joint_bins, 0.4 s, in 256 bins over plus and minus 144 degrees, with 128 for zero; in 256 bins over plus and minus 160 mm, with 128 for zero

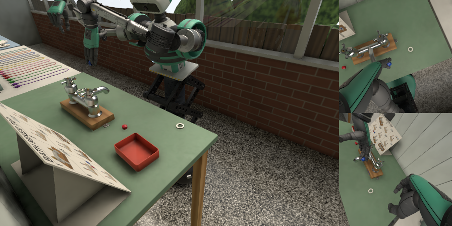R joints 85 59 -19 100 89 -111 2, 465 -322 1163, -1 0 -100, 85 53 -1, 18, tips 15 24 124, 15 70 125, 6 44 74, -10 40 66, -21 39 59. L joints 115 13 -73 81 109 -100 89, 424 -94 1089, -65 -33 -69, -72 -5 69, 96, tips 14 36 106, 28 -137 105, 5 -124 122, -13 -131 105, -31 -125 83. Torso joints 185. Base. Camera 943 839 1380, -61 -56 -56, -66 75 -4

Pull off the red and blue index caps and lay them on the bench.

128 128 128 128 128 128 128 47 128 128 128 128 128 128 128 128 128 128 128 128 128 128 128 125 119 124 118 128 132 126 255 128 128 128 128 128 128 128 128 128 128 128 128 128 128 128 128 128 128 128
